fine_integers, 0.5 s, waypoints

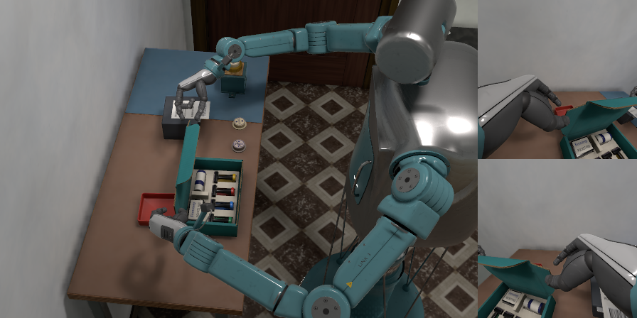R 593 -148 1030, -3 82 -58, 100 1 -3, 14, tips 15 26 124, 15 67 126, 6 43 74. L 588 175 1030, 0 -82 -57, -100 -2 3, 14, tips 15 -26 125, 15 -68 126, 6 -43 74. Base. Camera 349 962 2213, 6 -63 -77, -100 -9 0
59290,-14786,103029,-16373,-16332,-8142,1424,1526,2607,12408,1535,6737,12571,628,4325,7410,58798,17542,102966,16651,-16071,8332,1442,1514,-2604,12464,1538,-6783,12566,624,-4310,7373,0,0,0

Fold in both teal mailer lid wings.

59274,-12336,101221,-16264,-16442,-8173,0,1538,3521,12476,1655,5508,12588,623,4336,7434,58701,14921,101208,16553,-16196,8352,0,1527,-3631,12467,1648,-5617,12582,617,-4349,7349,0,-25,1
